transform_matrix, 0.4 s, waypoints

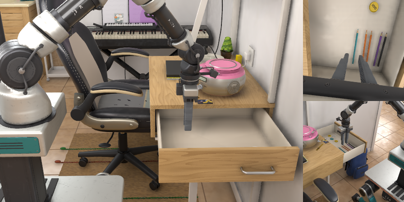R 511 206 106, -1 -1 -100, -2 -100 1, 30. Camera 365 -874 701, 1 91 -42, 100 -2 -1
matrix: 1.000 -0.025 -0.005 0.511 -0.025 -1.000 -0.005 0.206 -0.005 0.005 -1.000 0.106; gripper: 0.030

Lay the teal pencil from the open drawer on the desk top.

matrix: 1.000 -0.024 0.003 0.521 -0.024 -1.000 -0.004 0.200 0.003 0.004 -1.000 0.013
